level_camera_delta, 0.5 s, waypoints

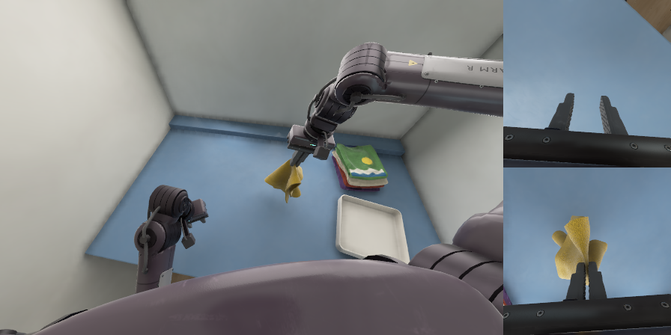R 136 411 324, -20 98 3, -97 -20 9, 4. L -188 566 189, 1 99 10, -94 5 -35, 36. Base. Camera 689, 0 80 59, 100 0 0

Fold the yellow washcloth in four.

R456484538505501500501 L500500500 B500500500
